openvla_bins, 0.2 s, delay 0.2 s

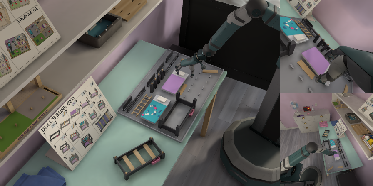R 279 -116 1961, 0 69 73, -95 -23 21, 71, tips 15 7 126, 21 90 126, 4 95 125. Base. Camera 1508, -1 -66 -75

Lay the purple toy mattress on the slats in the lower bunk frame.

124 122 153 124 135 140 217 128 128 128 128 128 128 128 128 128 128 128 128
